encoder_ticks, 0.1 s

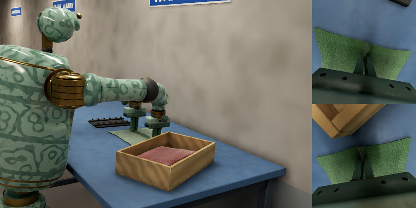R joints 99 -1 -110 50 -103 87 -64, 603 -19 15, 0 0 -100, -100 6 1, 5. L joints 84 26 -76 65 107 -107 -21, 617 195 16, 1 0 -100, 100 -5 1, 6. Torso joints 260. Base. Camera -304 -1223 496, 58 79 -20, 81 -58 6
3180,2039,791,2612,878,3043,1323,5,3001,2339,1180,2790,3271,828,1809,6,260,0,0,2048

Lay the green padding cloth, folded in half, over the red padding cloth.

3176,2031,789,2594,882,3050,1310,0,2999,2338,1179,2788,3269,829,1807,7,259,0,0,2048
